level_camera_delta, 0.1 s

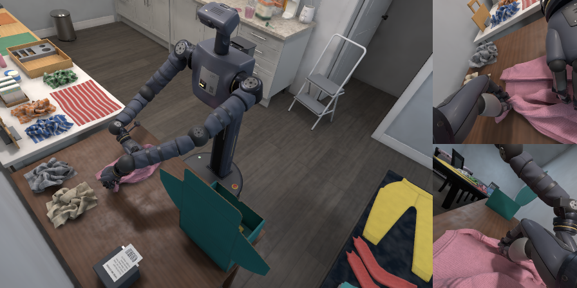R -250 1016 833, 39 87 -32, 61 -50 -61, 0, tips 14 41 124, 22 49 125, 4 49 126, -13 47 122, -28 49 109. L -359 1024 715, 4 100 4, 97 -3 -24, 0, tips 16 -38 126, 21 -55 127, 6 -53 126, -13 -47 122, -28 -49 109. Base. Camera 1057, 8 71 70, 99 -11 0

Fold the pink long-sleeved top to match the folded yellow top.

R496497503500500500501t507541475i497476487m502486492r500500500l500500500 L500500500500500500499t506454473i497528486m499514492r500500500l500500500 B500500500
